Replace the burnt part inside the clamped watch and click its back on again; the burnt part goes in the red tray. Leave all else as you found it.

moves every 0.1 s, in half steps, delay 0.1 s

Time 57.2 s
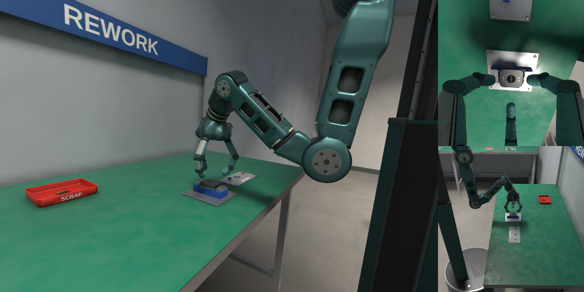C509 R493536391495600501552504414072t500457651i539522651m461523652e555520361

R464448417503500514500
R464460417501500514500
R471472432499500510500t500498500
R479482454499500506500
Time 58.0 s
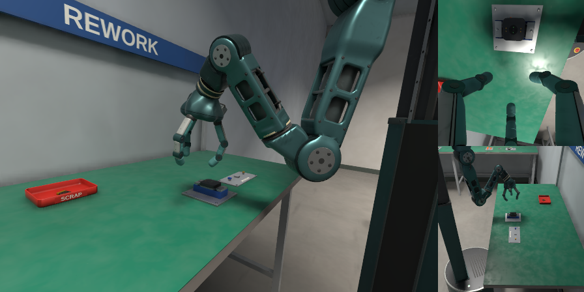C509 R485527373486599503551510414075t500454652i540523652m461523652e548519358

hold
hold
hold
hold
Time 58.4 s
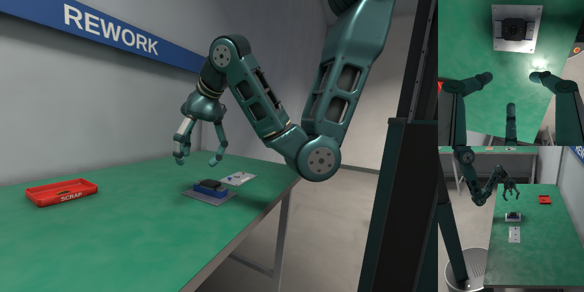C509 R485527373486599502551510414075t500454652i540523652m461523652e548519358

hold
hold
hold
hold
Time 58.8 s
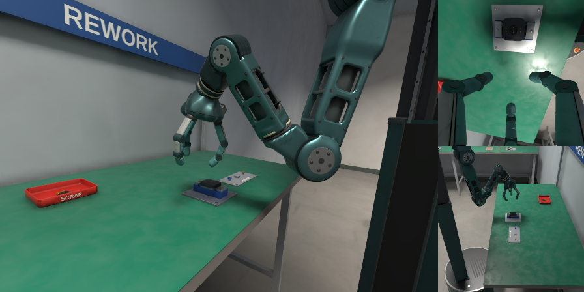C509 R485527373486599502551510414075t500454652i540523652m461523652e548519358

done
